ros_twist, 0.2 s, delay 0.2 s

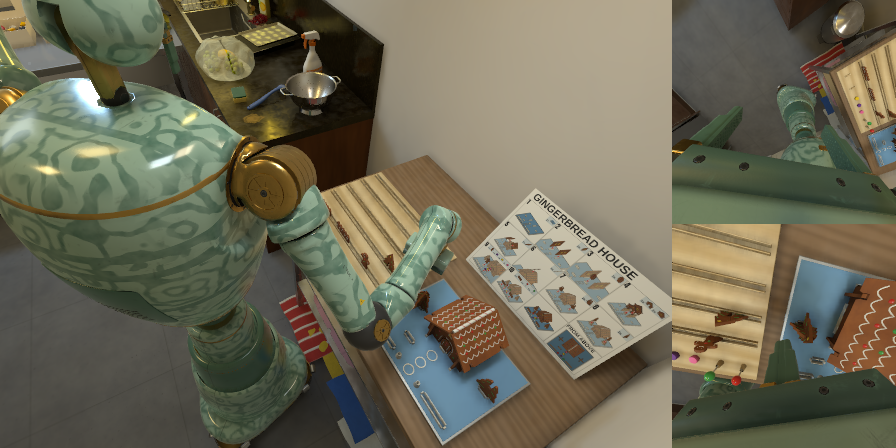R 215 -533 135, 0 0 -100, -34 -94 0, 0. L 346 223 520, 0 0 -100, 0 -100 0, 110. Base. Camera -335 -433 942, 62 16 -77, 29 -96 3

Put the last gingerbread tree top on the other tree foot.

right_twist: {linear: {x: 0.044, y: 0.050, z: 0.000}, angular: {x: 0.03, y: 0.01, z: 0.72}}
right_gripper: {position: 0.000}
left_twist: {linear: {x: 0.000, y: 0.000, z: 0.000}, angular: {x: 0.00, y: 0.00, z: 0.00}}
left_gripper: {position: 0.110}
cmd_vel: {linear: {x: 0.000, y: 0.000}, angular: {z: 0.00}}
